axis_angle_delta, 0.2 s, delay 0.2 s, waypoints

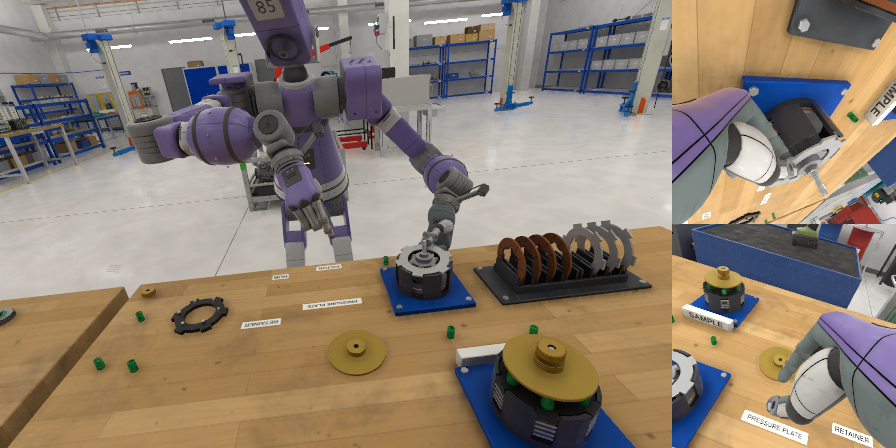R 533 47 169, 0 37 -93, 100 0 0, 9, tips 15 29 124, 15 64 126, 6 44 74, -10 40 66. L 488 262 80, 75 -65 16, -15 7 99, 0, tips 16 -41 125, 16 -54 126, 6 -45 63, -10 -43 56. Base. Camera 1115 47 440, -91 2 -41, 7 99 -9

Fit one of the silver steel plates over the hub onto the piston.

right position: 0.1 0.0 0.0; gripper: 0.9; thumb: 0.0 0.0 0.0; index: 0.0 0.1 0.0; middle: 0.0 0.0 0.0; ring: 0.0 0.0 0.1
left position: 0.0 0.0 -0.8; rotation: -0.70 -0.58 0.41 0.1; thumb: 0.1 -1.2 -0.4; index: 0.2 1.2 -0.4; middle: 0.0 0.0 0.0; ring: 0.0 0.1 0.0
base: 0.0 0.0 0.0
